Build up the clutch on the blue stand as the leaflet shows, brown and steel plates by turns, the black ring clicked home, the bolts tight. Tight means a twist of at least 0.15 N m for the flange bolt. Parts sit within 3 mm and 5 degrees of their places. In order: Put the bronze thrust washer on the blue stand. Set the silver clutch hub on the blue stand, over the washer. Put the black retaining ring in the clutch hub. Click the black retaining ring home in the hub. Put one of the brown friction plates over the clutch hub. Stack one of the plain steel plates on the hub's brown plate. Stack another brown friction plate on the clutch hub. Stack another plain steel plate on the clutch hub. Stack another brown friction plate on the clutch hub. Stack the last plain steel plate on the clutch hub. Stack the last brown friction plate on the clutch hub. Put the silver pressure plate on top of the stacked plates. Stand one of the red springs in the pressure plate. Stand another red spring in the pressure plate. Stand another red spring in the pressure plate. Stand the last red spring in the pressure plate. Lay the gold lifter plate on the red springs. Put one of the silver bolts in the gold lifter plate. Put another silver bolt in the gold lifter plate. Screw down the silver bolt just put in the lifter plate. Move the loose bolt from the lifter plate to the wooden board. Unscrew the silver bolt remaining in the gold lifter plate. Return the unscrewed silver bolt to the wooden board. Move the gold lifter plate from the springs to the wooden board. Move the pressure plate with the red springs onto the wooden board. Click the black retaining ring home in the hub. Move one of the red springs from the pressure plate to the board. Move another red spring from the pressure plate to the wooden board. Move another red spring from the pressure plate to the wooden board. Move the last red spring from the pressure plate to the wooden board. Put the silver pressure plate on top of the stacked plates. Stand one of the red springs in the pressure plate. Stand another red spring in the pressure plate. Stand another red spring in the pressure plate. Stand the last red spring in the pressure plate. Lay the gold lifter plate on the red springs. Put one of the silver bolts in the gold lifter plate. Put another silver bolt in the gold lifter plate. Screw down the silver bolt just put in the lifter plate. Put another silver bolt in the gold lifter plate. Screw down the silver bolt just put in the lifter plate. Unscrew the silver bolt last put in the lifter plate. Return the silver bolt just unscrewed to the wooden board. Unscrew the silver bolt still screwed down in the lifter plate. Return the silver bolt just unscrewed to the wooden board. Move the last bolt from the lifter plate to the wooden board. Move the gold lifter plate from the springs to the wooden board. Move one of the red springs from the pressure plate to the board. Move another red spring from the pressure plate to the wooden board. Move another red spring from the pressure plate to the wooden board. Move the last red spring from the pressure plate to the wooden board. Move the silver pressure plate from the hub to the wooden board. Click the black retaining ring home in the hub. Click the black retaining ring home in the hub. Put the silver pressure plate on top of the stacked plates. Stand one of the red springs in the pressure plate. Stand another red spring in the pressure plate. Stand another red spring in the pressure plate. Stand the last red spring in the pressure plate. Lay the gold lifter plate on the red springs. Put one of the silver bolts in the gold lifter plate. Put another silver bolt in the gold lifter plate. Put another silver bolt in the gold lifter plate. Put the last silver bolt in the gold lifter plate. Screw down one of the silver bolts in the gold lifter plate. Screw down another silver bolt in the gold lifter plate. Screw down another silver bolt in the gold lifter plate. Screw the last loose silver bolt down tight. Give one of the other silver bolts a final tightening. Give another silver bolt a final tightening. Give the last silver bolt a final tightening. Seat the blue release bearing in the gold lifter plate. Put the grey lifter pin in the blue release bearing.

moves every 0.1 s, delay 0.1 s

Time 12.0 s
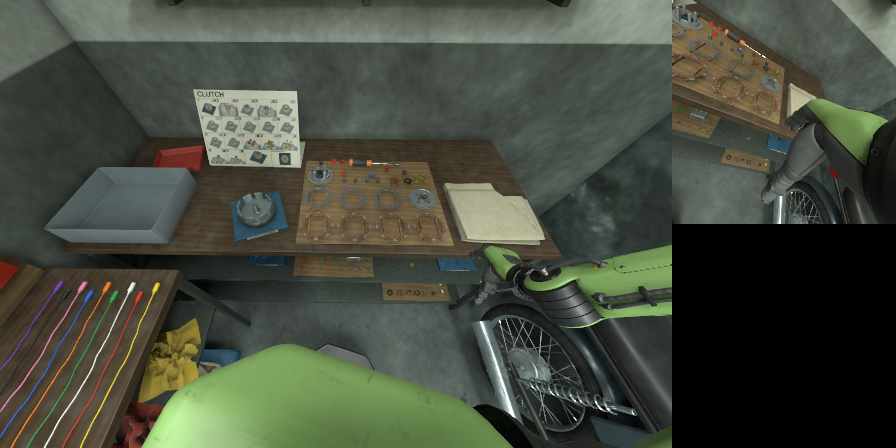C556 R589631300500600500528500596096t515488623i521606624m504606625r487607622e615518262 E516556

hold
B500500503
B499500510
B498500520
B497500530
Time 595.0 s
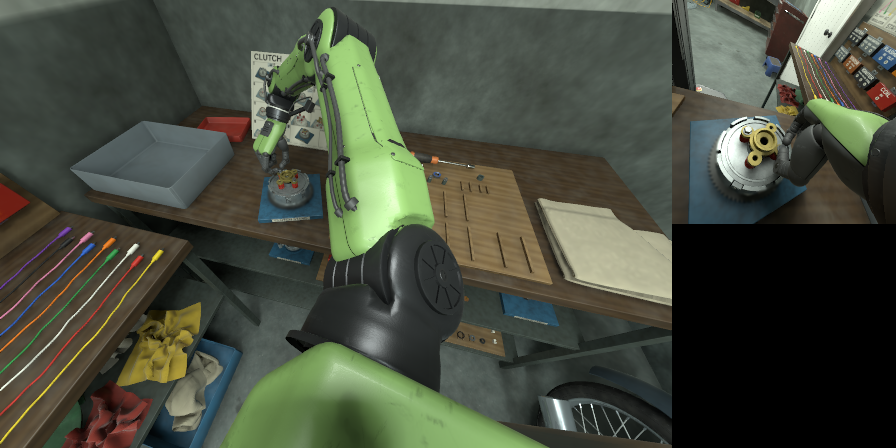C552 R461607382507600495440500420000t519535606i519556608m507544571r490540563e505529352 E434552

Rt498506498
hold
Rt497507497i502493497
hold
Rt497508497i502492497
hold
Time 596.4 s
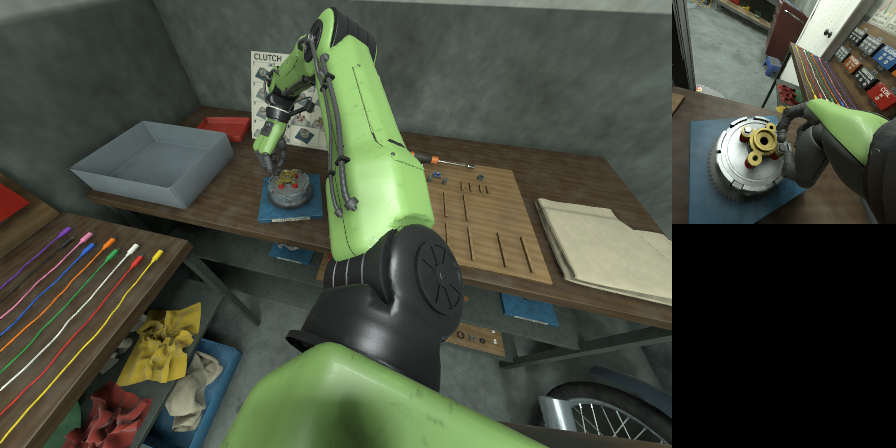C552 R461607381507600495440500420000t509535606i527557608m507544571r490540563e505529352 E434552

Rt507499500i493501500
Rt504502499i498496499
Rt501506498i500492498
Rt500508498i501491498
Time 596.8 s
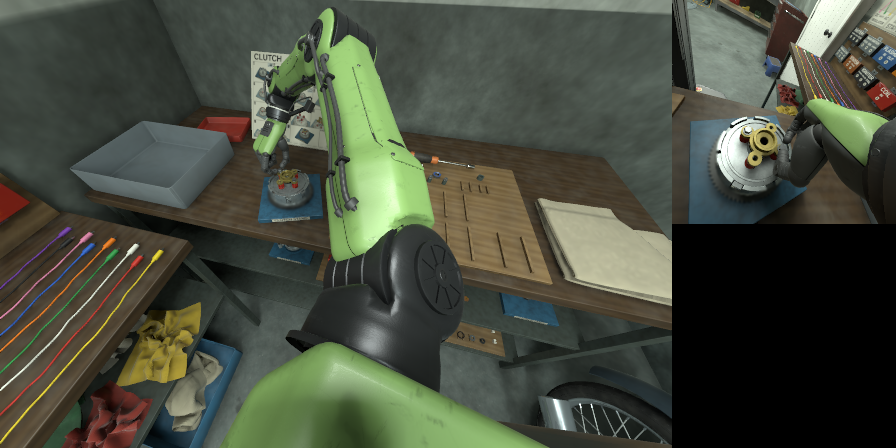C552 R461607381507600495440500420003t518533606i518559608m507544571r490540563e505529352 E434552

Rt499506498
Rt499506498i501494498
hold
Rt499506497i502494497
Rt498506497
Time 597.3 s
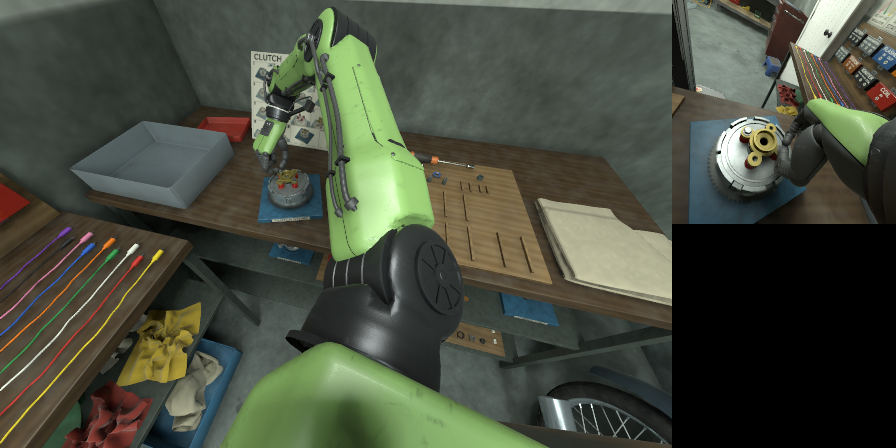C552 R461607382507600495440500420000t518535607i519556608m507544571r490540563e505529352 E434552

hold
Rt498507497i501493497
hold
hold
Rt499499499i502501499
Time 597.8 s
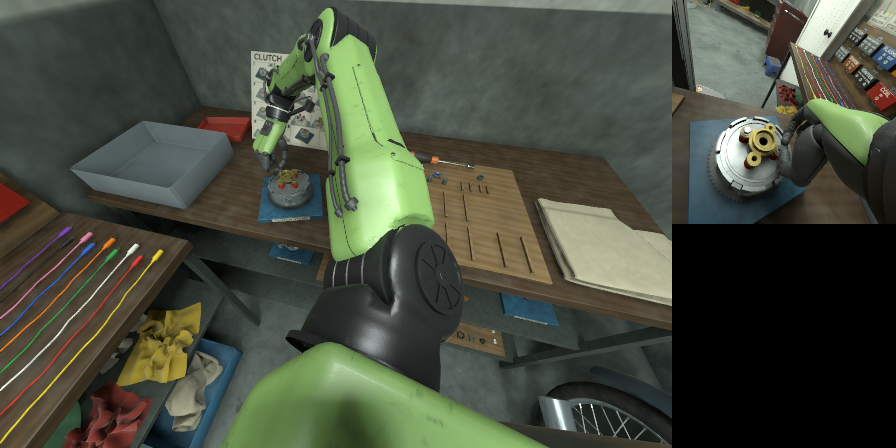C552 R461607382507600495440500420000t516535607i521556609m507544571r490540563e505529352 E434552

Rt498498499i503504499
hold
Rt500498500i499504500
Rt503498500i497502500
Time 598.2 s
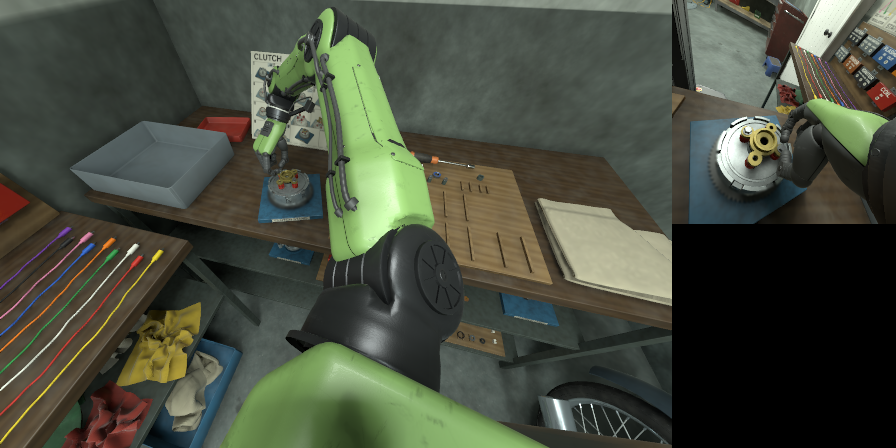C552 R461607381507600495440500420003t514534606i523559608m507544571r490540563e505529352 E434552

Rt504499500i495501500
Rt504500500i497500500
Rt502502500i498497500
Rt501504499i500493499
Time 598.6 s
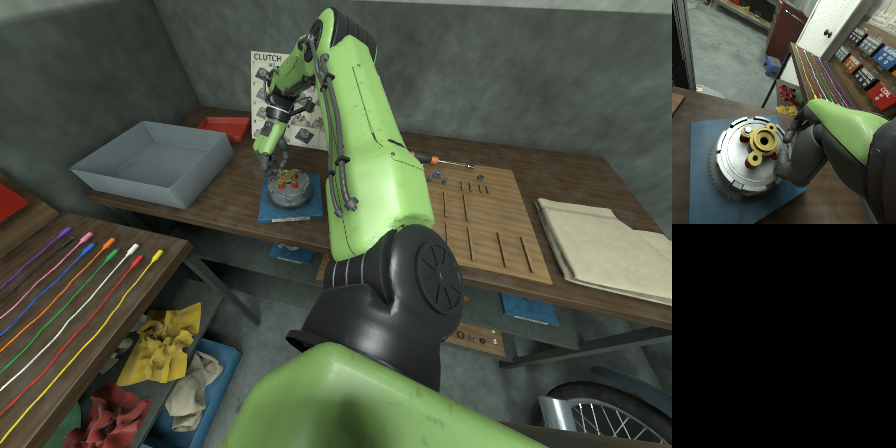C552 R461607381507600495440500420004t518533606i519560608m507544571r490540563e505529352 E434552

Rt500507498i501491498
Rt499507498i501492497
Rt499506498i501494498
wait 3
Rt499506497
Ri502494497
hold
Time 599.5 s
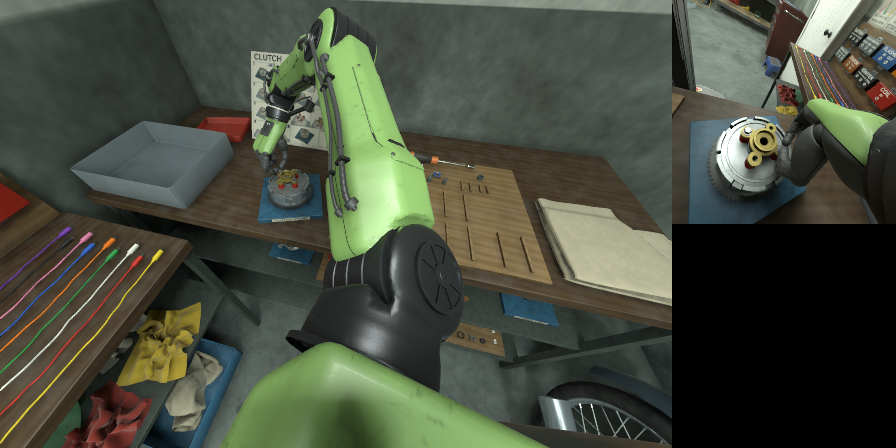C552 R461607382507600495440500420000t518535607i519556608m507544571r490540563e505529352 E434552

hold
Rt499499500i500500499
Rt499498499i500503499
Rt499497499i500504499
Rt500498500
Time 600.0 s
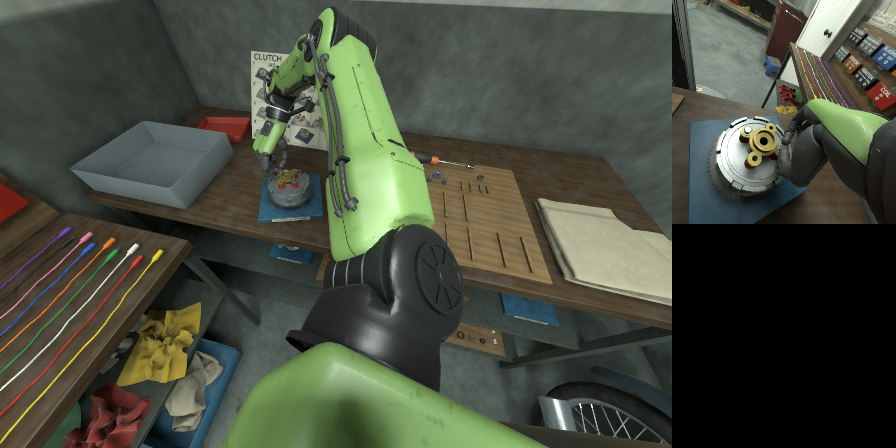C552 R461607381507600495440500420001t517534606i520557608m507544571r490540563e505529352 E434552

Rt501499500i499502500
Rt502499500
Ri498501501
Rt501501500i499499500
Rt501504499i500495499
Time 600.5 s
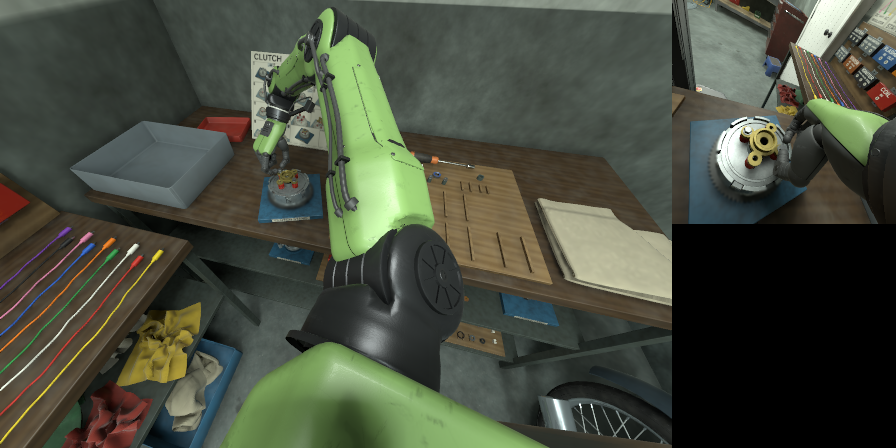C552 R461607381507600495440500420004t518532606i519560608m507544571r490540563e505529352 E434552

Rt500507499i501491498
Rt500507498i501491498
Rt499506498
Rt499506498
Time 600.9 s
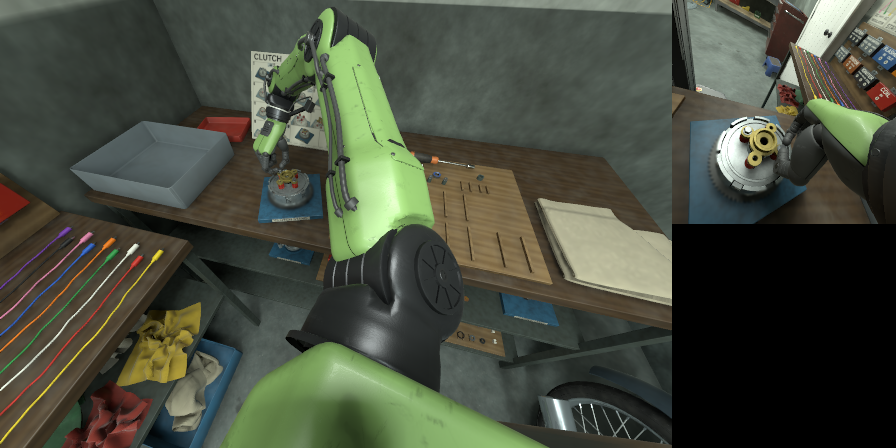C552 R461607382507600495440500420000t519535606i519556608m507544571r490540563e505529352 E434552

Ri501494497
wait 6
Rt501503498i501497498
Rt500500499i500502499
Rt500497499i500505500
hold
hold
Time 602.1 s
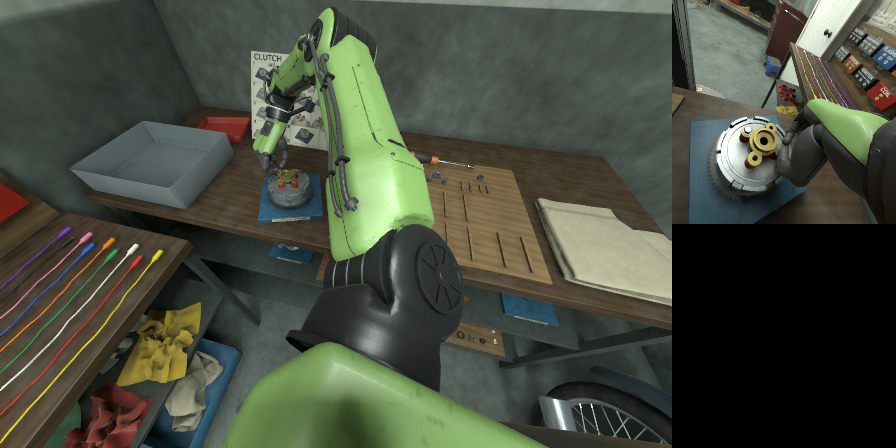C552 R461607382507600495440500420001t518535606i519557608m507544571r490540563e505529352 E434552

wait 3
Ri500501499m500500502r500500502
Ri499502499m500500503r500500503
hold
R500500500t499498501i499502500
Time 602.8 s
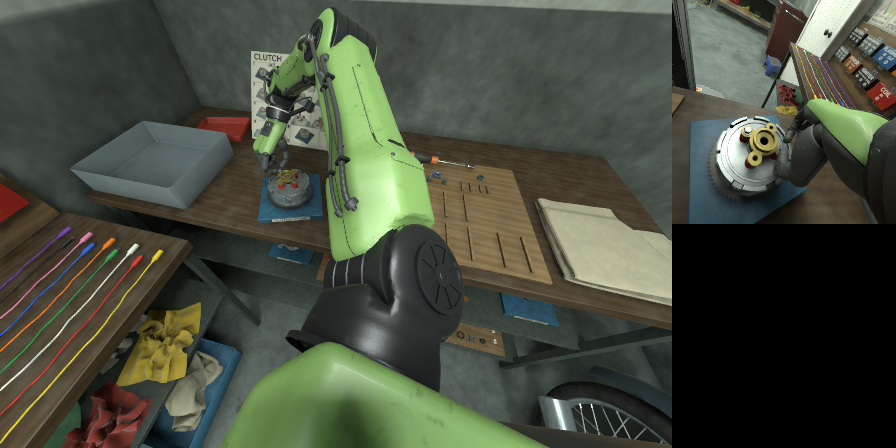C552 R461607381507600495440500420005t518532606i518561608m507543573r490540565e505529352 E434552

R500501500500501499500
R500502500500501498500
R500502500500500497500t500499500
R499502499
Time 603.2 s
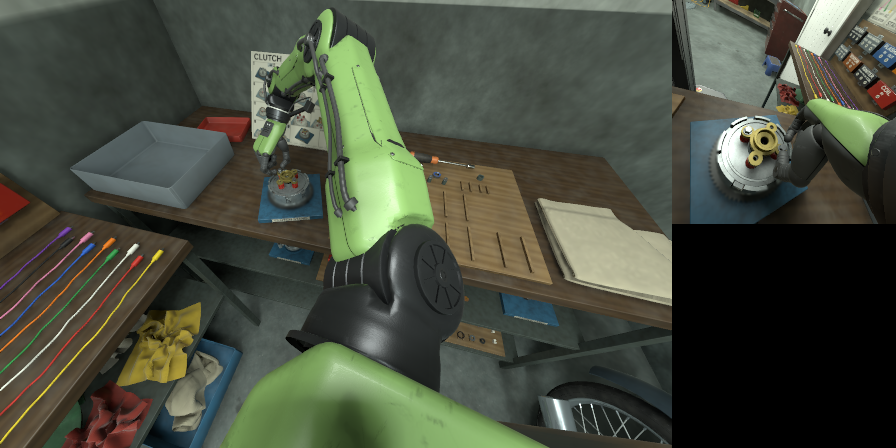C552 R461608382508600495439501421008t517531607i518563608m507544574r490540566e504529352 E434552

hold
R500500500
Rt500504500i500496500
Rt500505500i500495500
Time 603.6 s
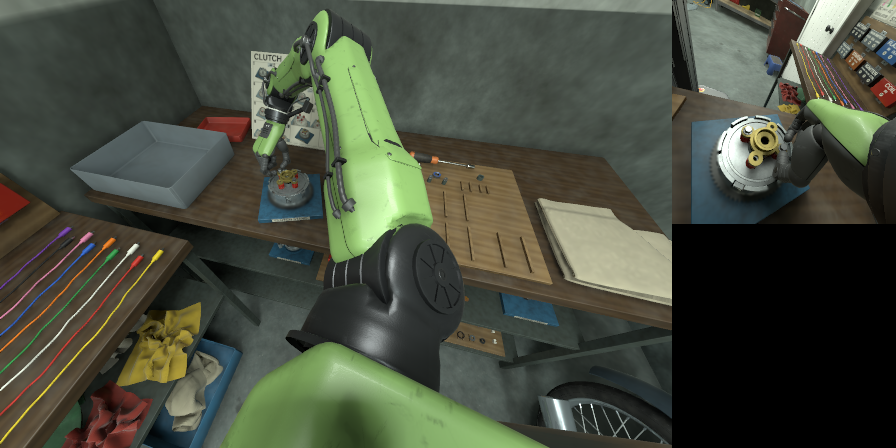C552 R461608381510599495439502421008t517530606i518563608m507544574r490540566e503529352 E434552

hold
Rt500501500i500495500
Rt500497500i500495500
Ri500495500
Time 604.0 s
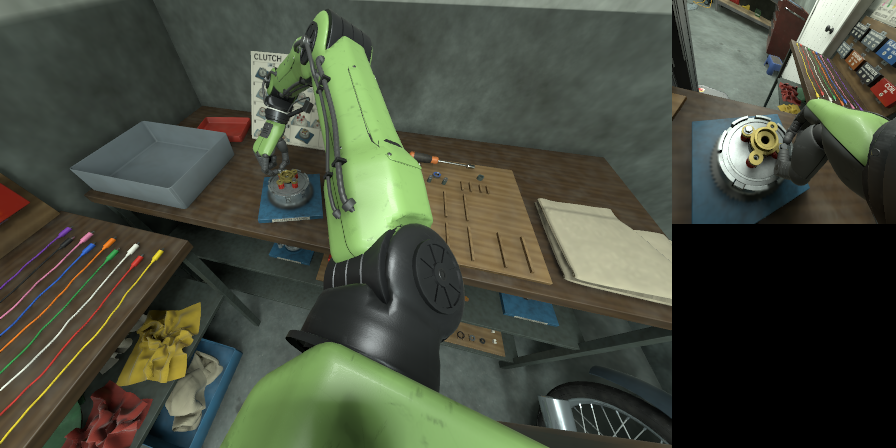C552 R461608381510599495439502421002t517534607i518558608m507544574r490540566e503529352 E434552

Rt500501499i500499499
Rt501505498i501497497m500500499r500500499
Rm500500497r500500497
Rt501505498i501495497
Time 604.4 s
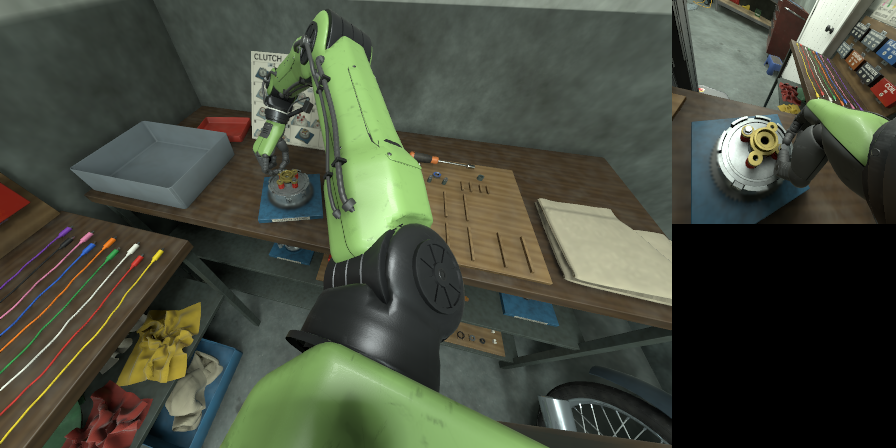C552 R461608381510599495439502421002t517533606i519557608m507544573r490540565e503529352 E434552

Ri501494497m500500497r500500497
Rm500500497r500500497
Rm500500497
Rm500500497r500500497
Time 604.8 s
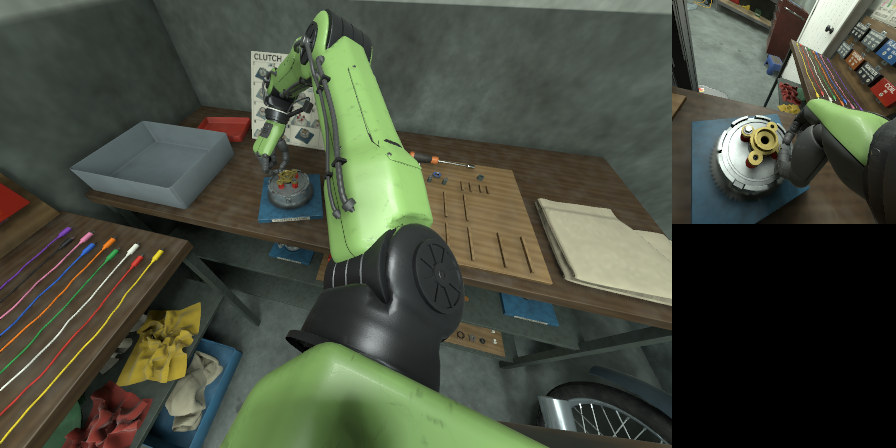C552 R461608381510599495439502421001t517534606i519557608m507544569r490540561e503529352 E434552

hold
Rm500500497r500501497
hold
Rm500500497r500501498
hold
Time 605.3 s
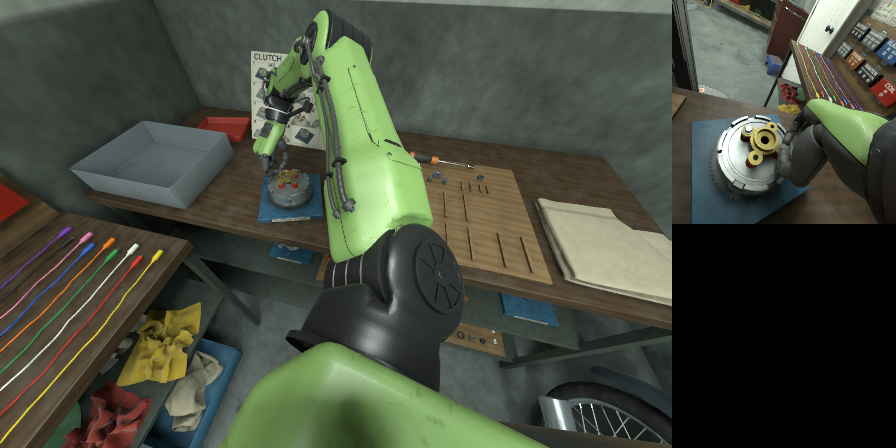C552 R461608381510599495439502421001t517534606i519557608m507544565r490541558e503529352 E434552

Rm500501498r500501499
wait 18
R500499500
R500498500
R500497500e500497500
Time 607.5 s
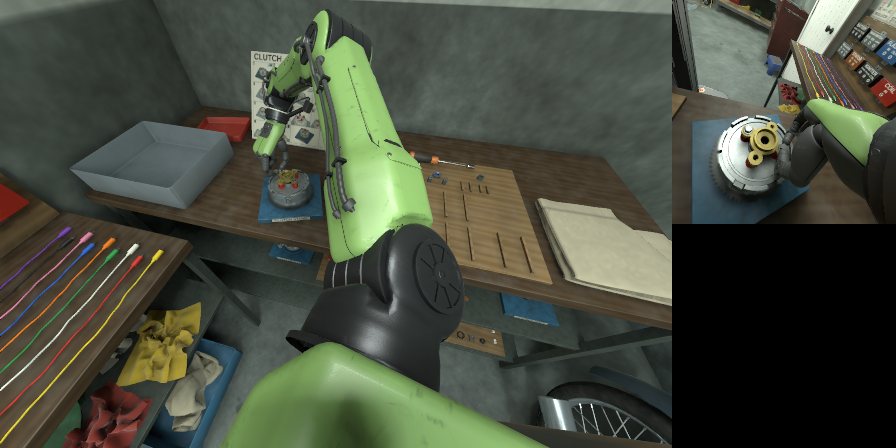C552 R461608381510599495439502421002t517534606i519557608m507545563r490542556e503529352 E434552

R500496500t500505497i501493496r500501499e500496500
Rt500506497
Rt500507497
Rt500502499i501495497r500500501
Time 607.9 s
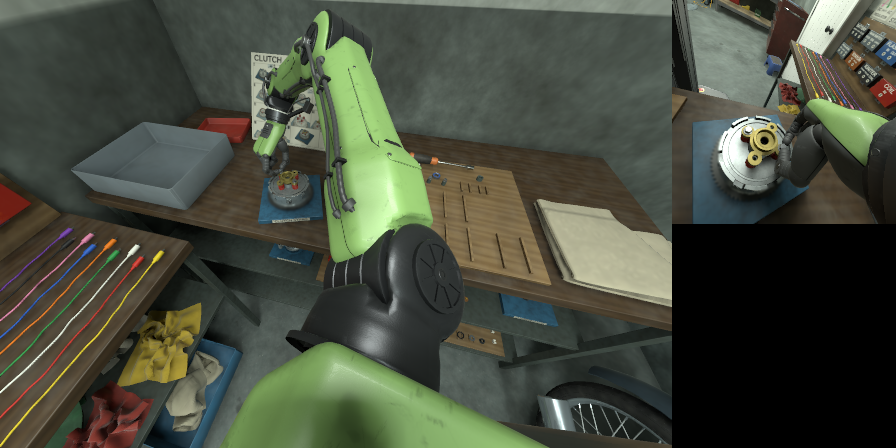C552 R461608382510599495439502421001t517535606i518556609m507545563r490543555e503529352 E434552

Ri501496497m500500501r500499502
Rm500500502
Rt500501500
Ri501497498m500500502r500500501
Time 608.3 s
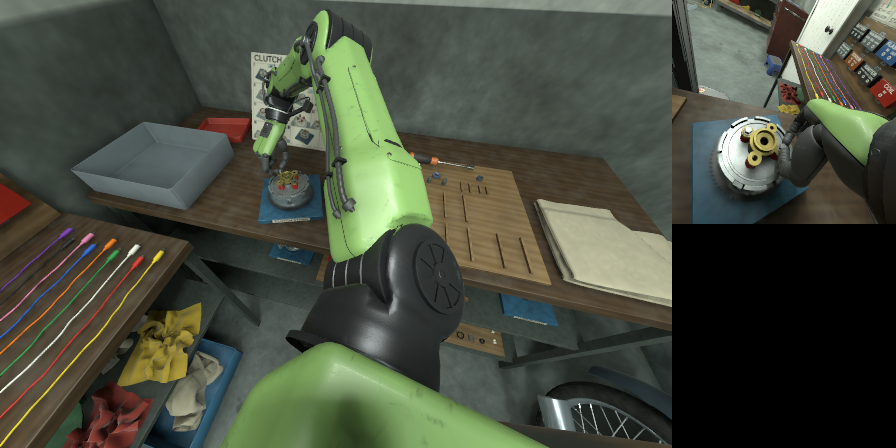C552 R461608382510599495439502421001t517535605i518556608m507545564r490542557e503529352 E434552

hold
Rm500499502r500499502
hold
hold
R500498499m500500501r500500501
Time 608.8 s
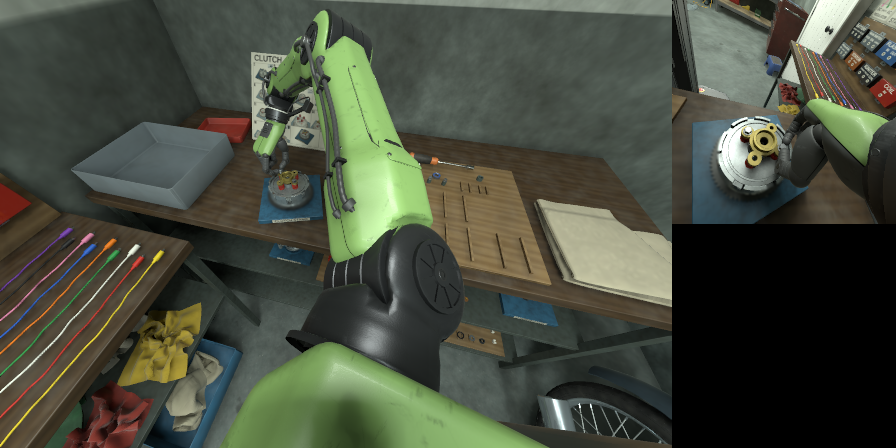C552 R461608382510599495439502421000t517535606i519556609m507544567r490541559e503529352 E434552

R500494499e500494500
R500490500e500489500
R500492499e500491500
hold
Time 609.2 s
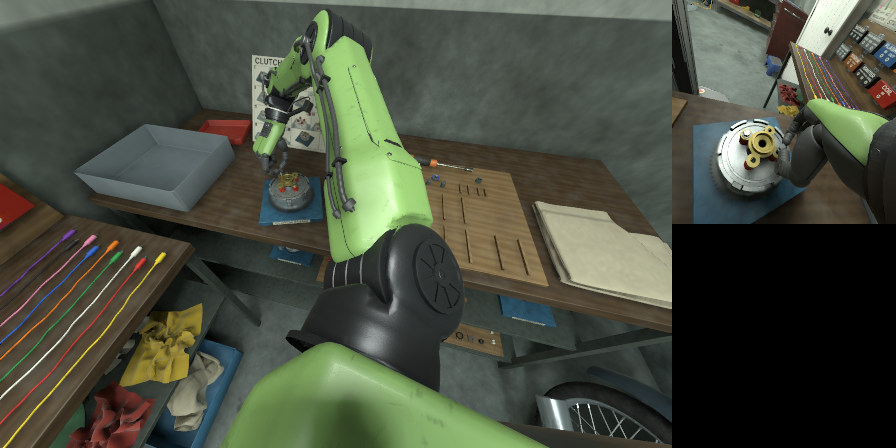C552 R461608382510599495439502421000t517535606i519556608m507544567r490542560e503530352 E434552

hold
hold
hold
hold
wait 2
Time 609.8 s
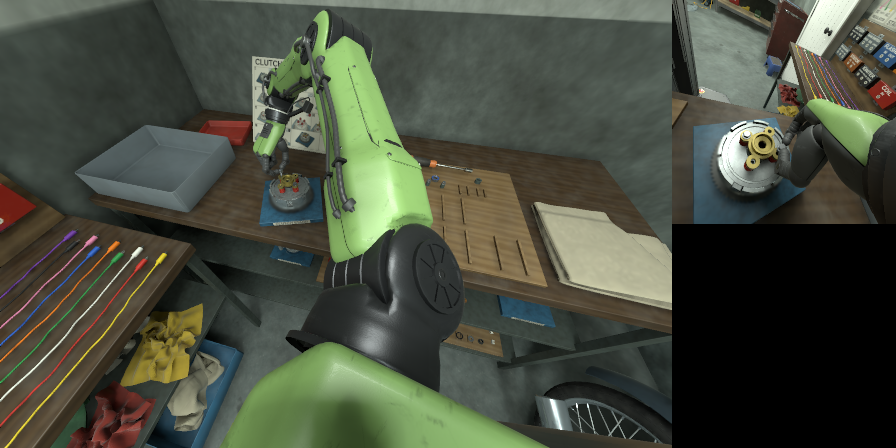C552 R461608381510599495439502421000t517535606i519556608m507544567r490542560e503529352 E434552

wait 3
R499500500500501500500
R499501501501501500500
R499502501501501500500
hold
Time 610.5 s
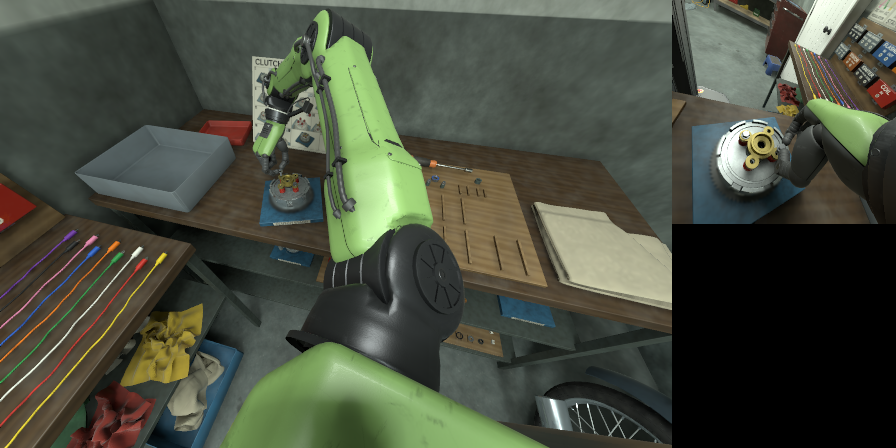C552 R461608382510599495438502421000t517535606i519556608m507544567r490542560e503529352 E434552

hold
R500500500
Rt501500500m500500501
hold
hold
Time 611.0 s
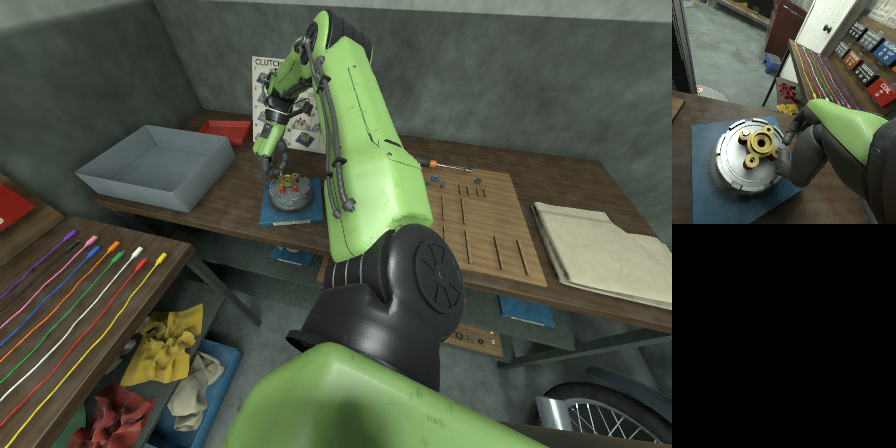C552 R461609382510599496438503422000t517534606i519556608m507544568r490542560e503529352 E434552

R499498500
R499493500t500502500i500496498e500493500
R500486500e500486500
R500480499e500480500
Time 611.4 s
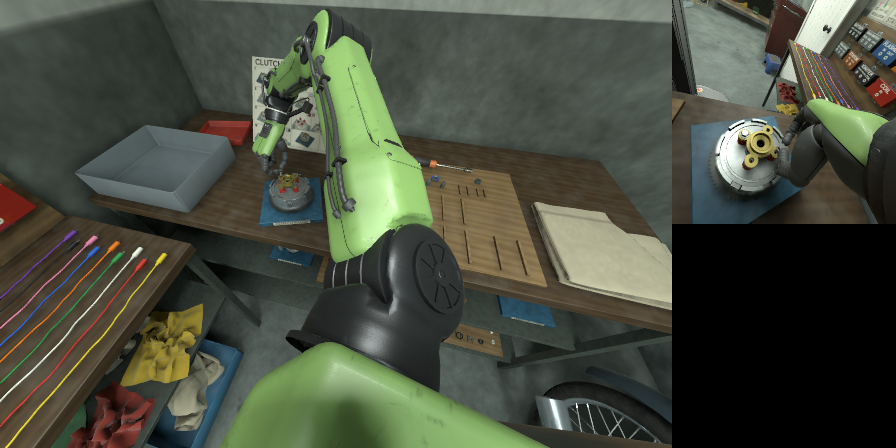C552 R461608382510599496438503422001t518534606i519556608m507544568r490542560e503529352 E434552

R500475499e500478500
R500474499e500477500
R500475500e500478500
R501478500e500478500
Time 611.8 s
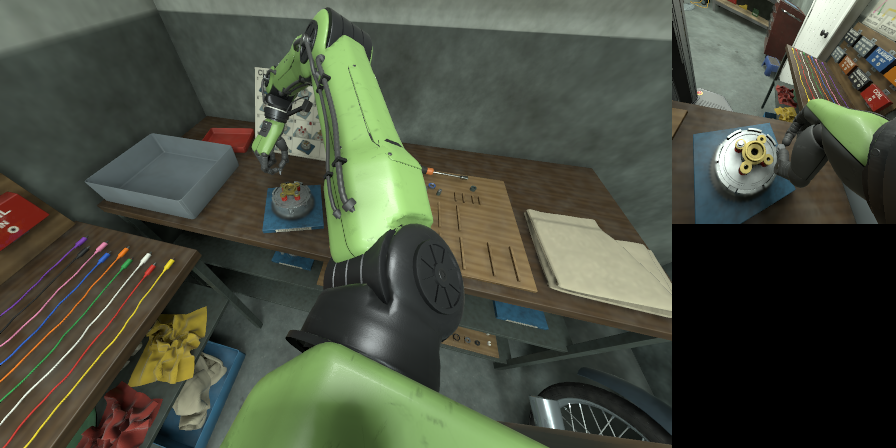C552 R461607382510599495438503421001t518534607i519555608m507544568r490542560e503529352 E434552

R501478499e500478500
R500478499e500478500
R500476499e500478500
R500476499e500478500
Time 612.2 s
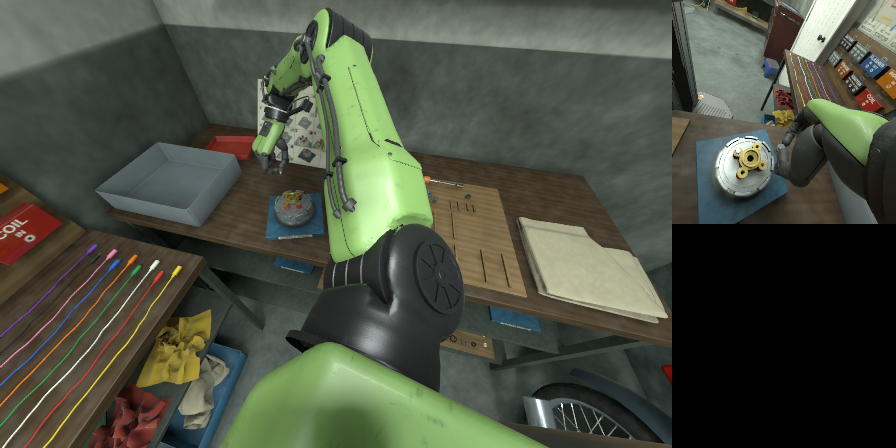C552 R461607382510599495438503421001t518534607i519555608m507544568r490542560e503529352 E434552

R500477500e500478500
R500480500e500479500
R500484499e500480500
R500491499e500487500
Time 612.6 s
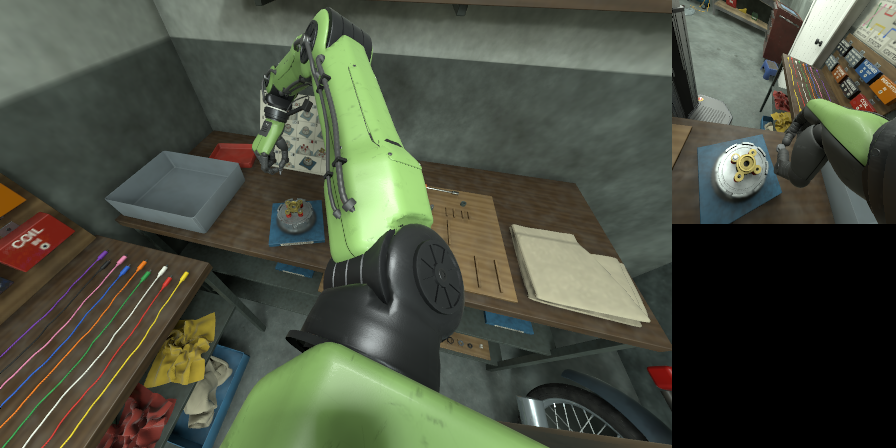C552 R461608382510599496438503422001t518534607i519555608m507544568r490542560e503529352 E434552

hold
hold
hold
hold
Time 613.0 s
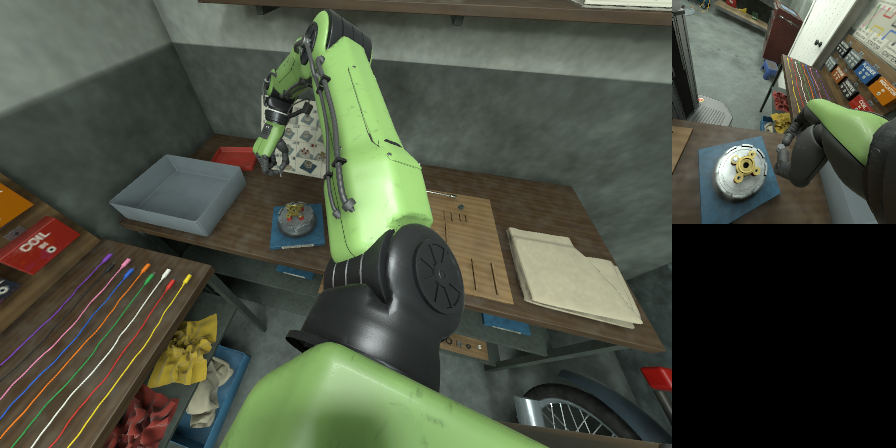C552 R461609382510599496438503422001t518534607i519555608m507544568r490542560e503529352 E434552

hold
R508505505500504500500
R517512511499509500500
R527519515499513500500
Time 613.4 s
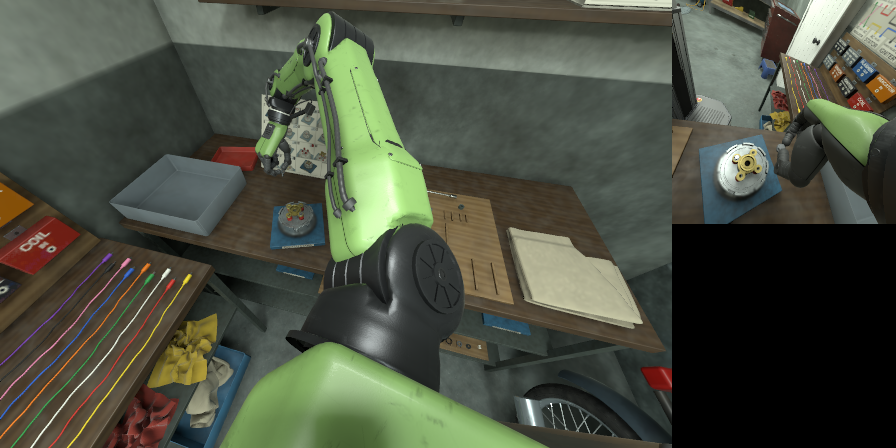C552 R463610384510599495435503424001t518534607i519555608m507544568r490542560e504530353 E434552

R534522518499515500500
R538523518499517500500
R538523517499518500500
R538523516500517500500
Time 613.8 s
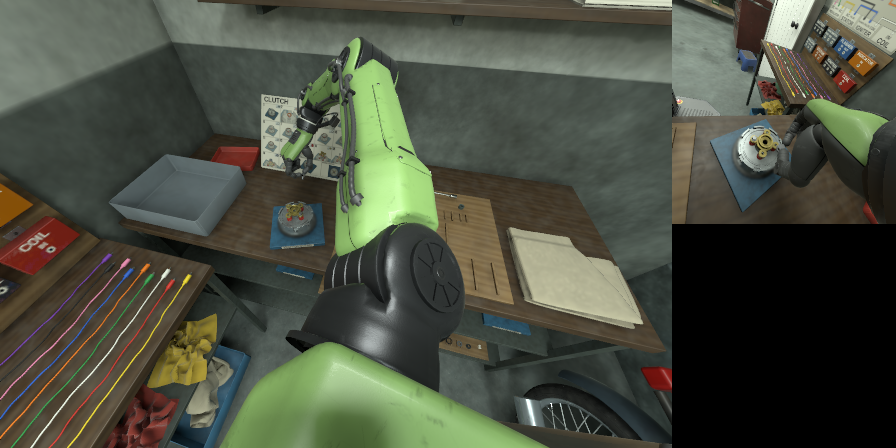C552 R478620390508599490419501442001t518534607i519555608m507544568r490542560e515538355 E434552

R539522515500517499500
R540521513500517499500
R540521513500518499500
R540520511500518500500t500503499i501498499
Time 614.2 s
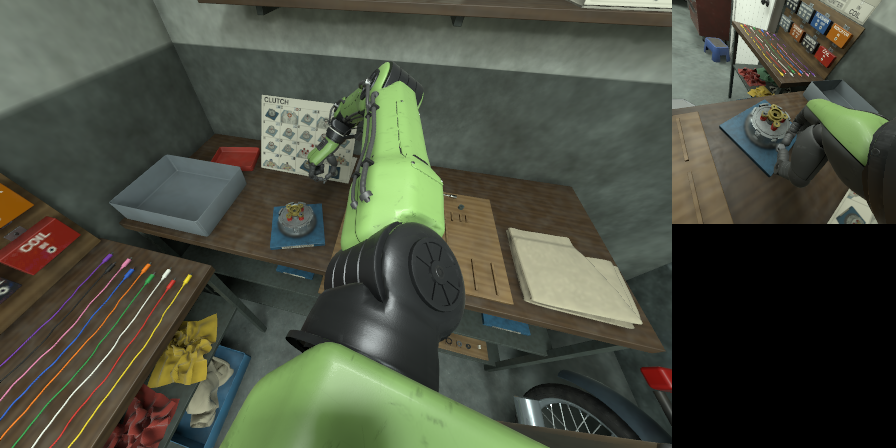C552 R495630397506599488406501465001t518534607i519555608m507544568r490542560e528546355 E434552

R540519510499517500500
R540518509499517499500
R540518508500518499500
R540517506500518499500
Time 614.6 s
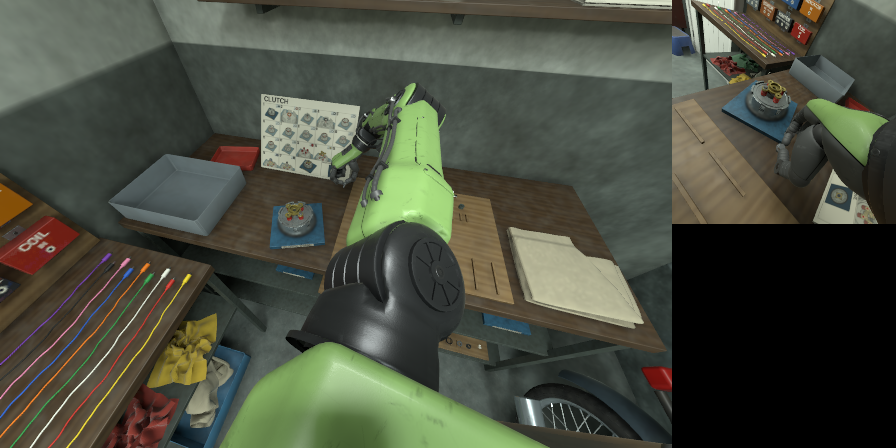C552 R512638401503599486400501491000t518534607i519556608m507544568r490542560e539553353 E434552

R540517504500517499500
R540516504500517498500
R539516503499517498500
R539516502499517499500
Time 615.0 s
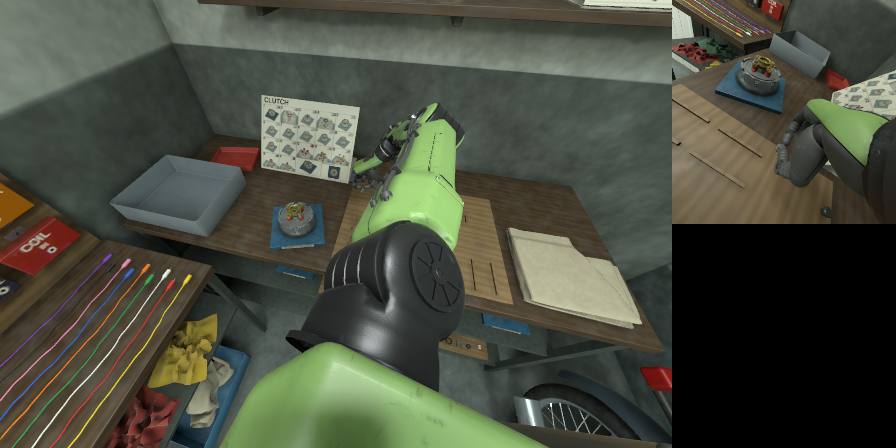C552 R530646403500599485402503517000t518534607i519556608m507544568r490542560e549560349 E434552

R538515501500517499500
R538514500500518499500
R536513499500518498500
R532513498500516498500
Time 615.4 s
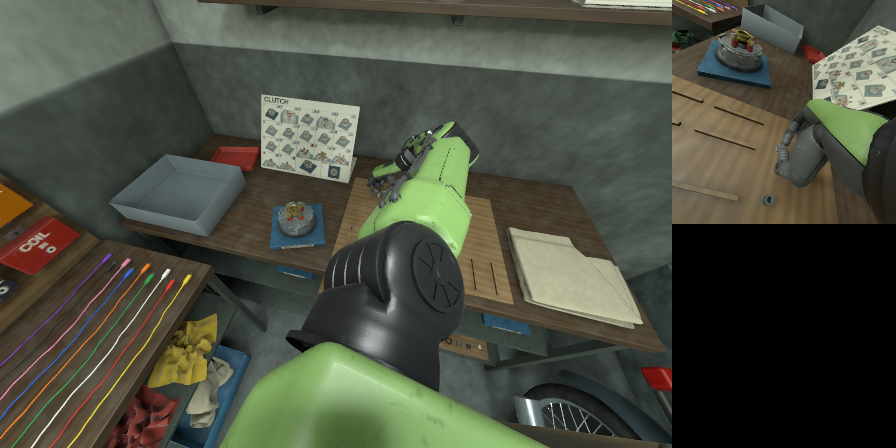C552 R546652403497599484410504543000t518534607i519556608m507544568r490542560e557566344 E434552

R528512498500513499500
R521509498500510499500
R514507499500507499500
R509504499500505499500
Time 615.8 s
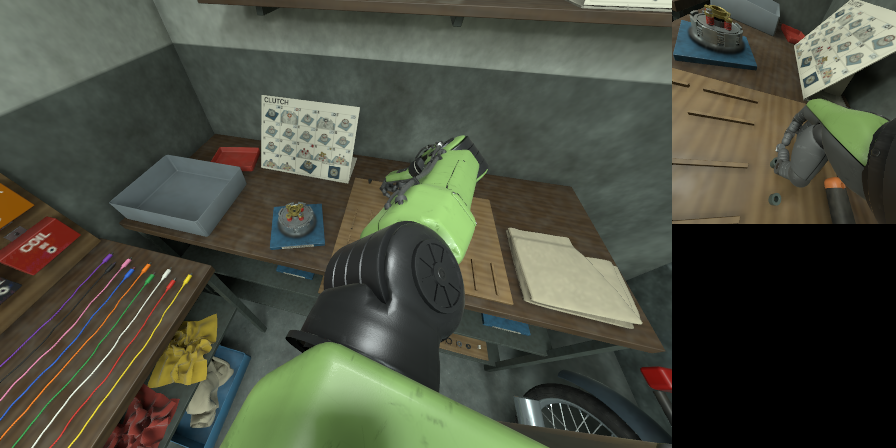C552 R557657402496599484419506558000t518534607i519556608m507544568r490542560e562570340 E434552

R505502500
R502501500
R501501500500500500500
hold
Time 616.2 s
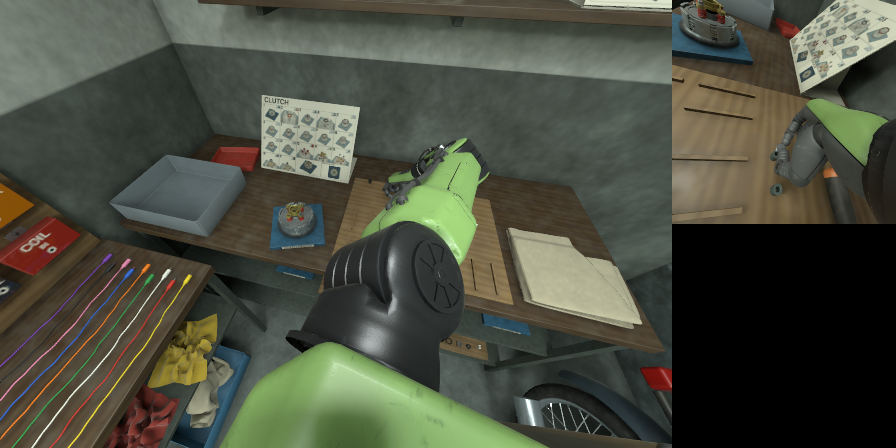C552 R559658402496599485421506561000t518534607i519556608m507544568r490542560e563571339 E434552

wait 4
R500500500500501500500
R501500501500502500500
R502501501
R502501500500501500500
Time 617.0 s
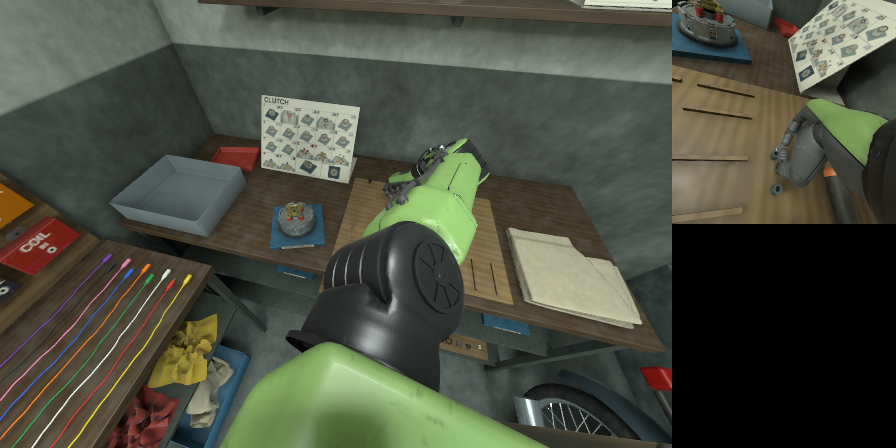C552 R559658402496599485422506562000t518534607i519556608m507544568r490542560e563571339 E434552

R501501500500501500500
R500501500500501500500
R499502500500501500500
R500502500
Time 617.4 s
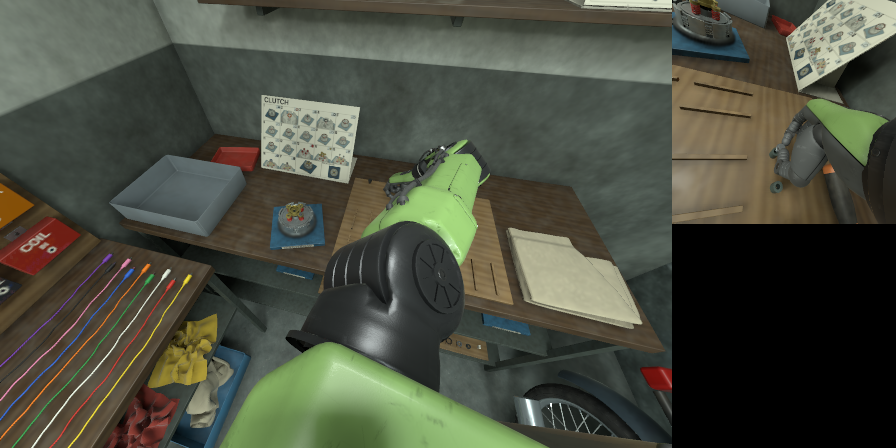C552 R560658402496599485423506563000t518534607i519556608m507544568r490542560e563572339 E434552

R500501500500501500500
R500501500
R500502500500501500500
R500502500
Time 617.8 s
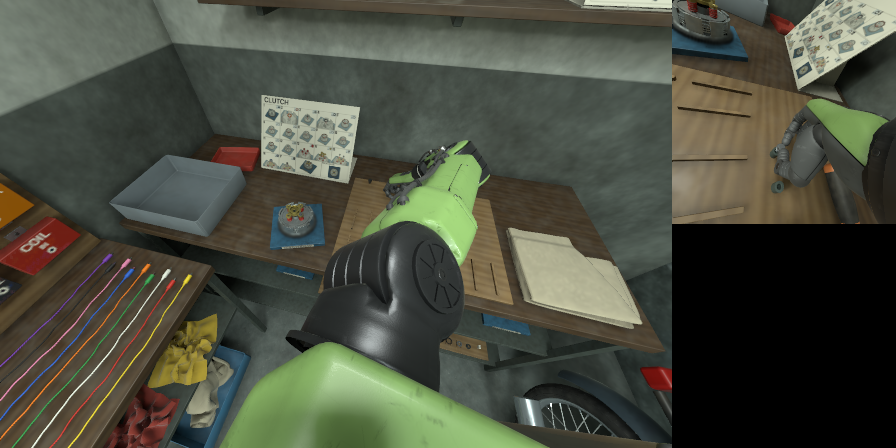C552 R560659402496599485424506565000t518534607i519556608m507544568r490542560e564572338 E434552

R499502500500501500500
R499503500500501500500
R500503500500501500500
R500503500500501500500
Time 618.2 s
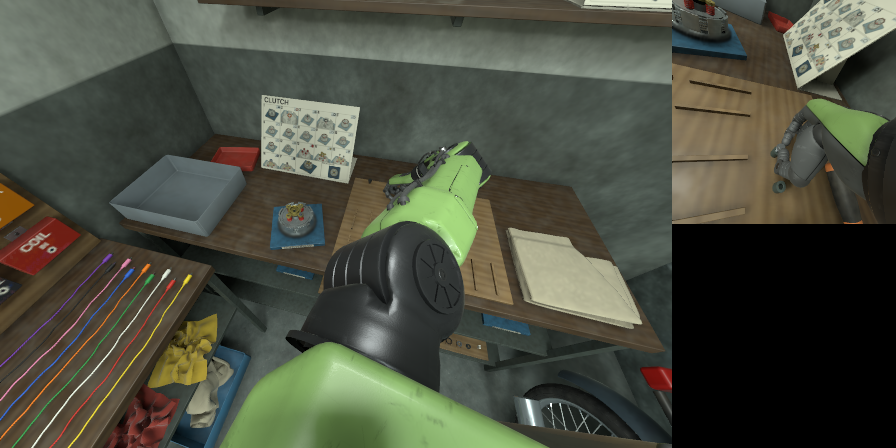C552 R560660402496599486425506566000t518535607i519556608m507544568r490542560e564572338 E434552

R500503500500502500500
R500503500
hold
hold
